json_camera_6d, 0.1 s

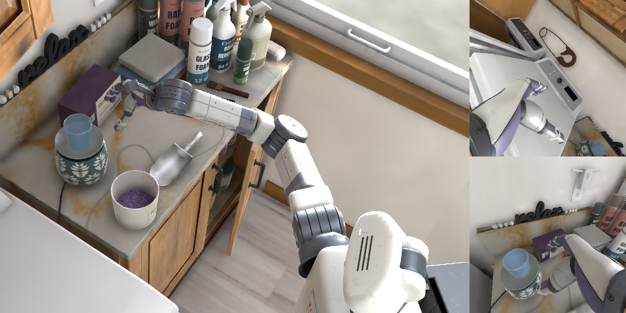R -308 -115 1511, -66 57 50, -30 -80 52, 80, tips 15 -1 124, 23 94 126, 7 94 125, -10 40 66, -22 39 59. L -186 338 1027, -52 -59 62, 86 -37 36, 96, tips 15 12 123, 21 -106 124, 4 -106 125, -13 -107 122, -28 -104 102. Base. Camera 1387, 12 -61 -79
{"right": {"position": [-0.308, -0.115, 1.511], "rotation": [-0.692, -0.193, -0.696, -0.300, -0.800, 0.520], "gripper": 0.080, "thumb": [0.015, -0.001, 0.124], "index": [0.023, 0.094, 0.126], "middle": [0.007, 0.094, 0.125], "ring": [-0.010, 0.040, 0.066], "little": [-0.022, 0.039, 0.059]}, "left": {"position": [-0.186, 0.338, 1.027], "rotation": [-0.021, -0.719, -0.694, 0.856, -0.371, 0.359], "gripper": 0.096, "thumb": [0.015, 0.012, 0.123], "index": [0.021, -0.106, 0.124], "middle": [0.004, -0.106, 0.125], "ring": [-0.013, -0.107, 0.122], "little": [-0.028, -0.104, 0.102]}, "base": [0.000, 0.000, 0.000]}

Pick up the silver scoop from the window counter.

{"right": {"position": [-0.258, -0.114, 1.548], "rotation": [-0.622, -0.060, -0.781, -0.438, -0.800, 0.411], "gripper": 0.080, "thumb": [0.015, -0.001, 0.125], "index": [0.023, 0.095, 0.126], "middle": [0.007, 0.095, 0.125], "ring": [-0.010, 0.040, 0.065], "little": [-0.021, 0.039, 0.059]}, "left": {"position": [-0.186, 0.338, 1.026], "rotation": [-0.021, -0.719, -0.695, 0.856, -0.372, 0.360], "gripper": 0.096, "thumb": [0.015, 0.012, 0.123], "index": [0.021, -0.106, 0.124], "middle": [0.004, -0.106, 0.125], "ring": [-0.013, -0.107, 0.122], "little": [-0.028, -0.104, 0.102]}, "base": [0.000, 0.000, 0.000]}
